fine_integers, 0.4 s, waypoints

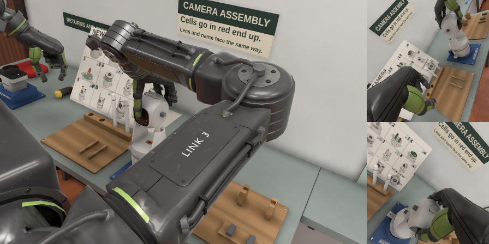R 437 135 223, 0 -1 -100, 98 21 0, 78, tips 15 5 125, 21 98 127, 4 98 125, -12 95 122, -28 96 107. L 313 408 236, 0 1 -100, -92 39 0, 15, tips 15 -26 124, 15 -68 126, 6 -43 74, -10 -40 66, -21 -39 60. Base. Camera 26 -361 608, 61 56 -55, 71 -70 7
43702,13483,22264,19673,24372,-79,7818,1538,476,12495,2133,9815,12656,378,9772,12543,-1209,9461,12173,-2820,9557,10683,31301,40834,23570,-17387,26140,83,1508,1473,-2561,12438,1502,-6799,12555,587,-4338,7426,-993,-3996,6595,-2126,-3885,5962,0,0,0

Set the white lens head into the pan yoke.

43531,13734,21664,19677,24403,-19,6324,1738,3175,12195,1933,8615,12856,465,8437,12525,-1217,9521,12177,-2819,9608,10688,31345,40699,23608,-17383,26141,93,1536,1459,-2572,12438,1481,-6789,12550,572,-4353,7453,-998,-3987,6590,-2101,-3882,5964,15,13,-4
